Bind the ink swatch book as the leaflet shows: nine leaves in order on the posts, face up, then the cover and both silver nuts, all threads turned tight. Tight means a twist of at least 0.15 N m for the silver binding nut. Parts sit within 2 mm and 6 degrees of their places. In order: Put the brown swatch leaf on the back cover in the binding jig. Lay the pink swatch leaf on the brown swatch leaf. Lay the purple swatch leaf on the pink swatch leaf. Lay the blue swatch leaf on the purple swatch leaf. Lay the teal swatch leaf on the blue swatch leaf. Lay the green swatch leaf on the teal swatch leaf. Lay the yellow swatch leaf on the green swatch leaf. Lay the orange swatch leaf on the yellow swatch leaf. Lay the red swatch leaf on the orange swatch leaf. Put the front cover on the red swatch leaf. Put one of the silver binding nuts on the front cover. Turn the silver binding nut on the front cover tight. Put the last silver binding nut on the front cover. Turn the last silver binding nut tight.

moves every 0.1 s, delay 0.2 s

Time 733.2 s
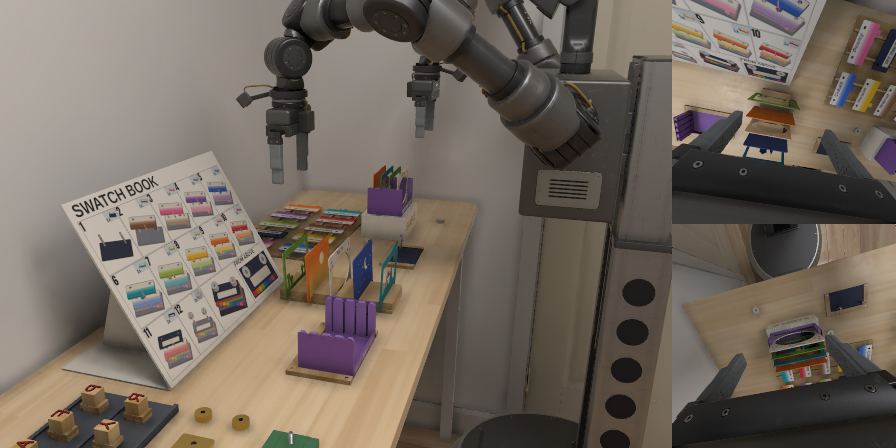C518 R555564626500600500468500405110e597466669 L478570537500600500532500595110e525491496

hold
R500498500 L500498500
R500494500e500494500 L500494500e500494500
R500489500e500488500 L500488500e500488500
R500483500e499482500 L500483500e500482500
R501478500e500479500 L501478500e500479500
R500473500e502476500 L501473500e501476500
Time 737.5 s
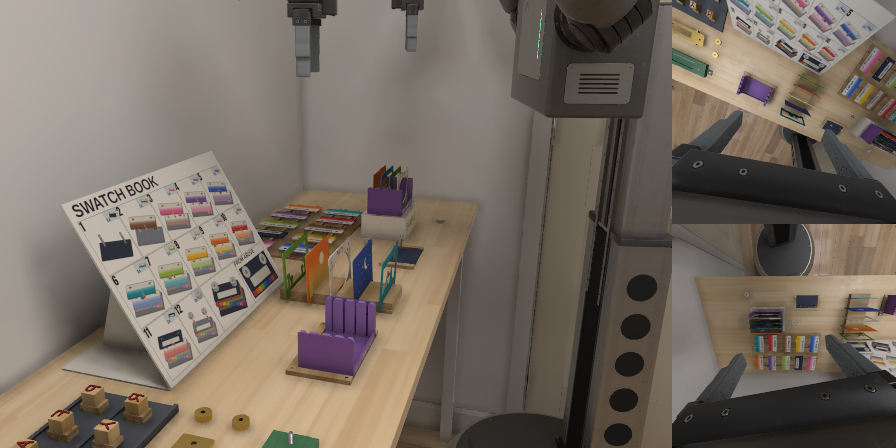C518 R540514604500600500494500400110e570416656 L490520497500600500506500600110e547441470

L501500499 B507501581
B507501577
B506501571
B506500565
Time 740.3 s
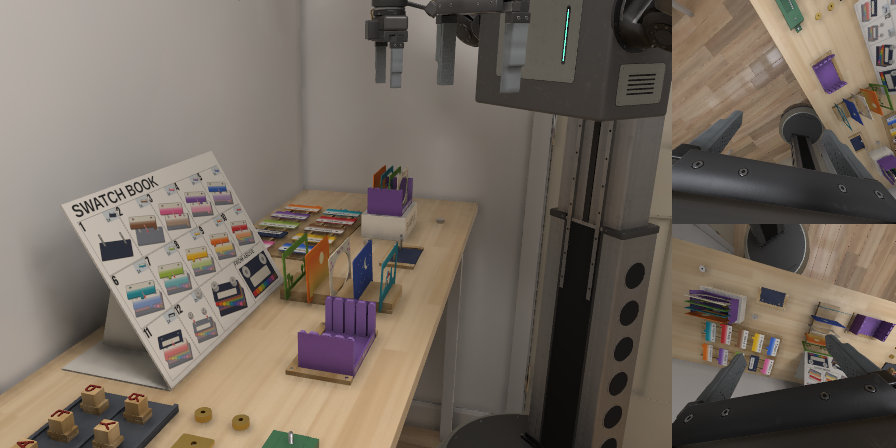C518 R526529565500600500517500401110e519426620 L541519436500600500457500590110e603441440

R485531523500520500500e472536518
R486531523500520500500e474537519
R486531523500520501500e476539521
R487529522501519501500e479538521
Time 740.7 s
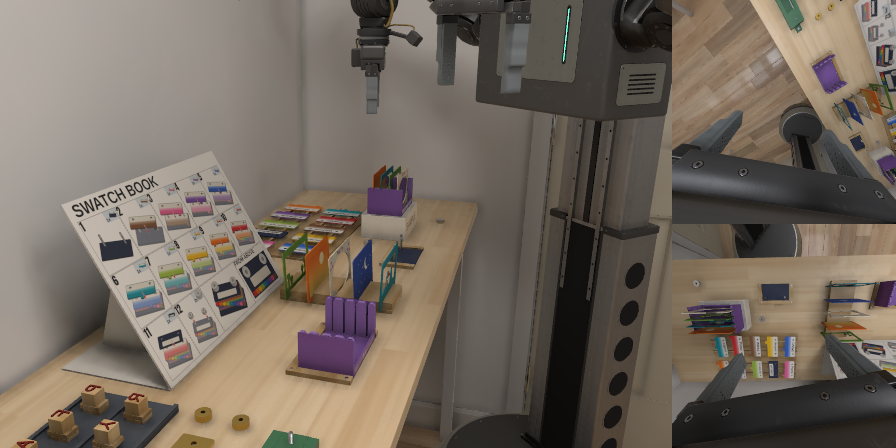C518 R519544576501600500486500401110e507439627 L541520436500600500457500590110e603441440

R487529522501519500500
R487528520500519500500e486535522
R487528520500520501500e488535523
R488528520500519501500e491533522
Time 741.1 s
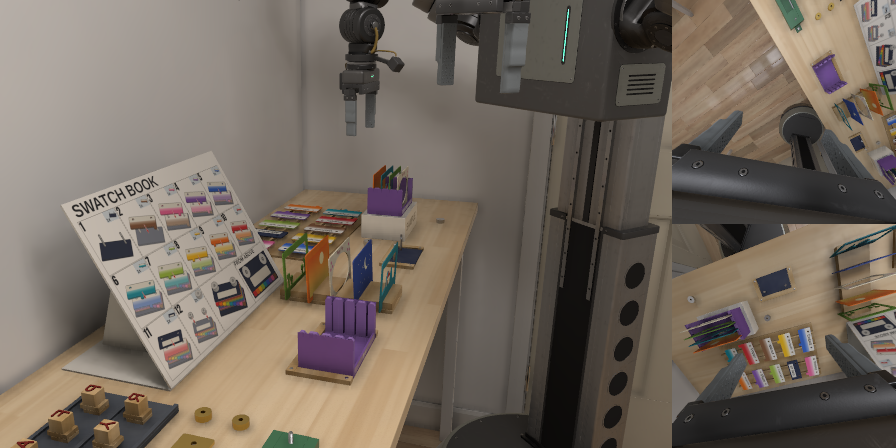C518 R513557585500600500460500409110e498454635 L541519436500600500457500590110e603441440

R488527519500519500500e494534521
R489527519500520500500e496532522
R490527518500520500500
R490526517500519500500
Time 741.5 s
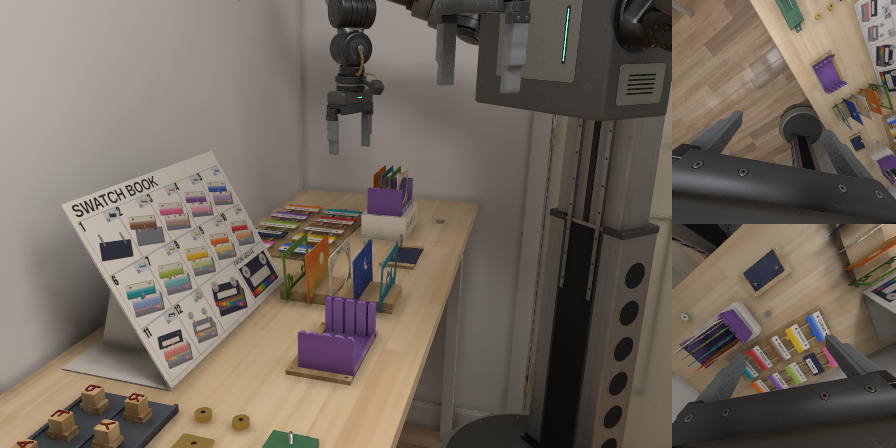C518 R507568593500600500436500423110e494468644 L541519436500600500457500590110e603441440

R490526517500519500500e500529520
R490525517500519501500e501529520
R490526517500520501500
R490526515500519500500
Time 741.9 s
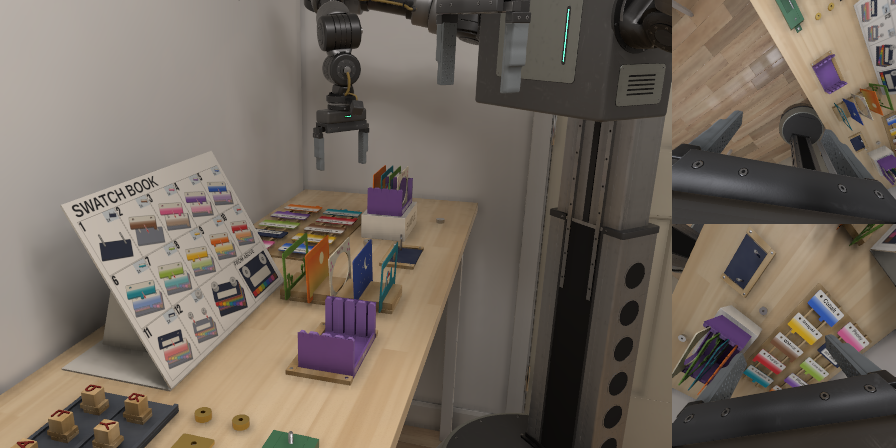C518 R503579600501600500417501444110e493480652 L541519436500600500457500590110e603441440

R491526514500519500500
R492525514500520500500
R493525514500520500500e505524514
R493525513500519501500e505525513 Le500502501
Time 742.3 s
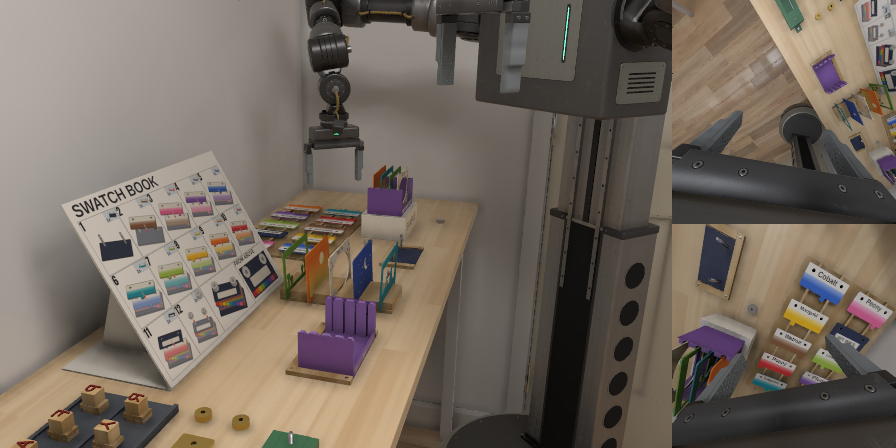C518 R499589606501600500406501466110e494489658 L541519436500600500457500590110e603441440

R493526513500519501500
R493526511500519500500
R495526510500520500500
R496526508500519500500
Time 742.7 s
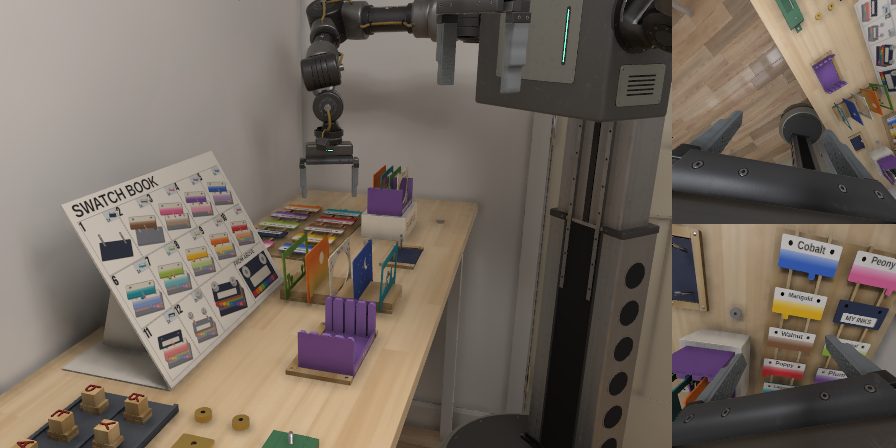C518 R495601612500600500400500497110e496498663 L541519436500600500456500590110e603441440

R496527507500518501500
R497524505500515501500
R498518503500511500500
R499509501
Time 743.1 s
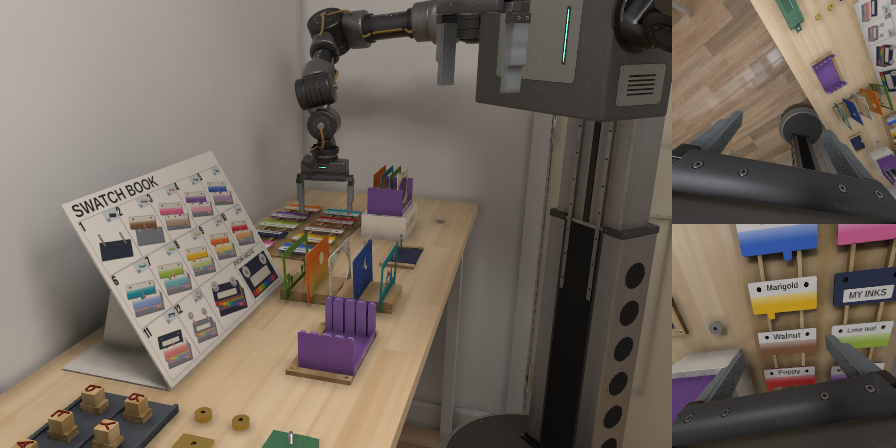C518 R493612616500600500403500524110e497506664 L541520436500600500456500590110e603441440

R500503500
hold
hold
hold
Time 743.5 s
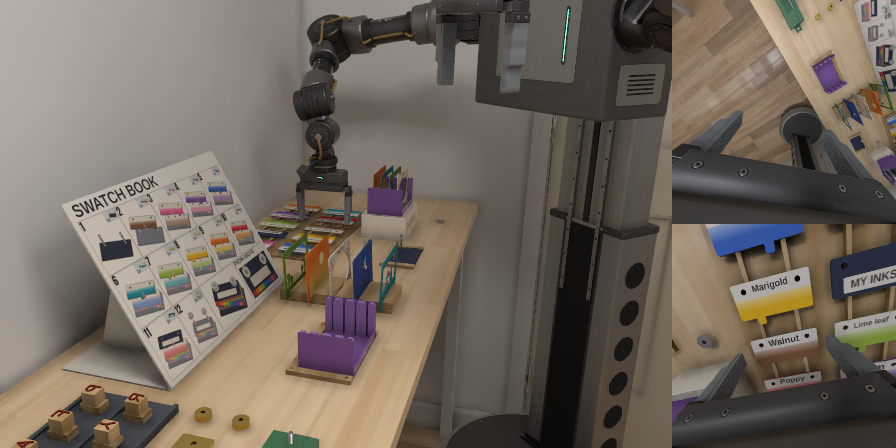C518 R493617616501600500406500533110e497509664 L541519436500600500457500590110e603441440

R499507500
R499513499500501500500
R499515499
R500512499
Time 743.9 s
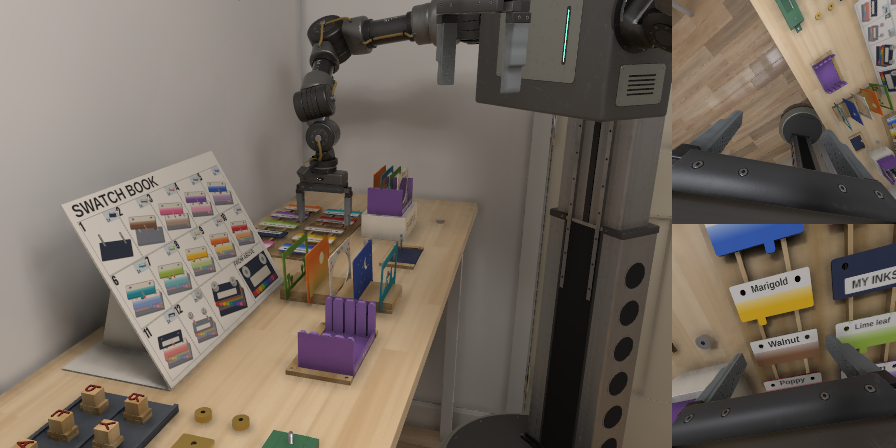C518 R492619616500600500406500533110e497509664 L541519436500600500457500590110e603441440

R500508500
hold
hold
R500500500500500501497
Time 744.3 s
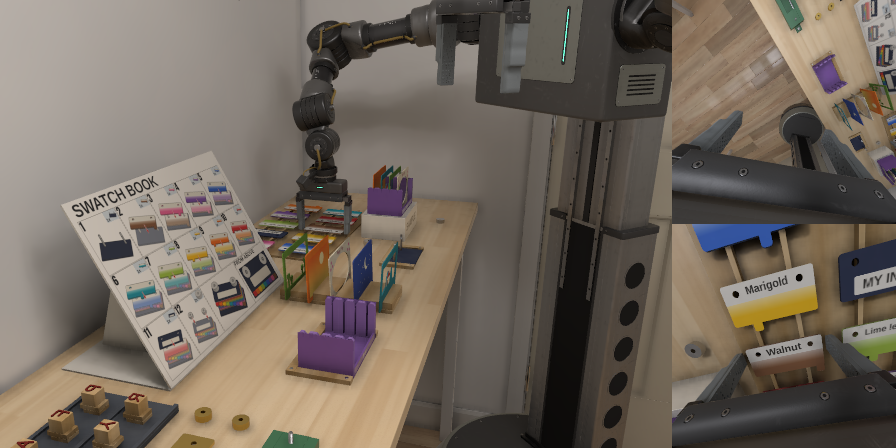C518 R492623616501600500406501534110e497513662 L541520436500600500457500590110e603441440

hold
hold
R500500500500500499497
hold
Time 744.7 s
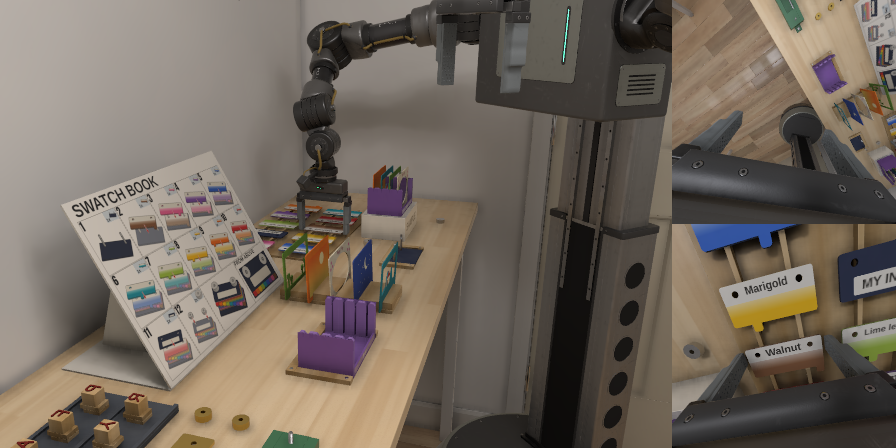C518 R492623616500600500406500534107e497513662 L541519436500600500457500590110e603441440

R500499500500500500497
hold
R500500500500500500497
hold
